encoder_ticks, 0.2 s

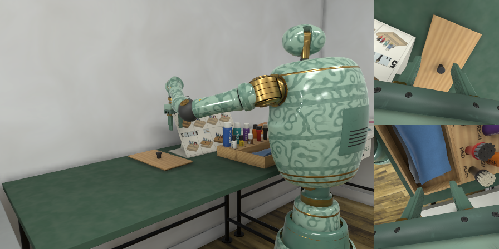R joints 85 52 -72 132 132 -125 33, 369 -196 186, 1 1 -100, 100 0 1, 50. L joints 77 35 -47 71 119 -145 -84, 592 316 185, 0 0 -100, -25 97 0, 58. Torso joints 302. Base. Camera -695 1080 466, 83 -53 -18, -55 -84 -3
3018,2640,1228,3555,3553,625,2422,50,2929,2443,1515,2853,3406,398,1094,58,302,0,0,2048

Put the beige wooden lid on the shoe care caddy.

3017,2642,1229,3557,3553,625,2420,50,2930,2444,1513,2856,3408,398,1097,58,302,19,51,2022
